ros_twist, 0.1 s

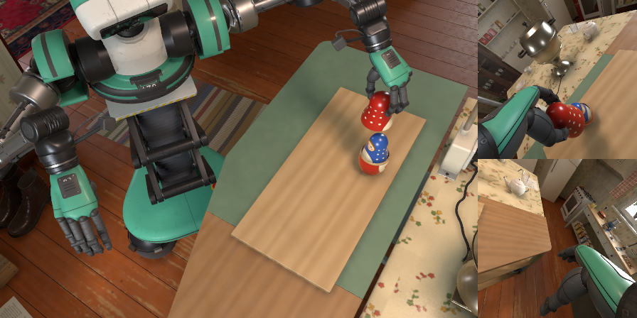R 577 -187 1036, 0 0 -100, 100 0 0, 96, tips 15 -12 123, 21 106 124, 4 106 125, -13 107 122, -28 104 102. L 502 508 1004, 0 -1 -100, -97 -26 0, 48, tips 15 -16 124, 24 -79 125, 6 -79 125, -10 -42 56, -22 -41 52. Camera 1080 -20 1774, -58 16 -80, 35 93 -7

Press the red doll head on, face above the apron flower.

right_twist: {linear: {x: 0.000, y: 0.000, z: 0.000}, angular: {x: 0.00, y: 0.00, z: 0.00}}
right_gripper: {position: 0.096}
right_thumb: {thumb_x: 0.000, thumb_y: 0.000, thumb_z: 0.000}
right_index: {index_x: 0.000, index_y: 0.000, index_z: 0.000}
right_middle: {middle_x: 0.000, middle_y: 0.000, middle_z: 0.000}
right_ring: {ring_x: 0.000, ring_y: 0.000, ring_z: 0.000}
right_little: {little_x: 0.000, little_y: 0.000, little_z: 0.000}
left_twist: {linear: {x: 0.125, y: -0.031, z: -0.099}, angular: {x: -0.09, y: -0.02, z: -0.15}}
left_gripper: {position: 0.033}
left_thumb: {thumb_x: 0.000, thumb_y: 0.000, thumb_z: 0.000}
left_index: {index_x: 0.000, index_y: 0.000, index_z: 0.000}
left_middle: {middle_x: 0.000, middle_y: 0.000, middle_z: 0.000}
left_ring: {ring_x: 0.000, ring_y: 0.000, ring_z: 0.000}
left_little: {little_x: 0.000, little_y: 0.000, little_z: 0.000}
